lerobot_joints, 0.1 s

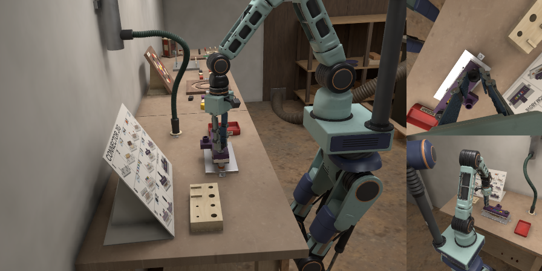R joints -6 22 4 118 -2 41 -130, 444 68 972, 0 0 -100, 62 78 0, 28. Torso joints 398. Base. Camera 515 1208 1503, -1 -92 -40, -100 3 -5
{"j1.pos": -6.1, "j2.pos": 21.6, "j3.pos": 3.8, "j4.pos": 117.7, "j5.pos": -2.1, "j6.pos": 40.6, "j7.pos": -130.5, "grip.pos": 20, "t1.pos": 398.0, "forward.pos": 0.0, "left.pos": 0.0, "turn_left.pos": 0.0}

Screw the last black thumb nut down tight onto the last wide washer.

{"j1.pos": -6.1, "j2.pos": 22.1, "j3.pos": 3.8, "j4.pos": 117.8, "j5.pos": -2.2, "j6.pos": 39.9, "j7.pos": -130.4, "grip.pos": 14, "t1.pos": 398.0, "forward.pos": 0.0, "left.pos": 0.0, "turn_left.pos": 0.0}
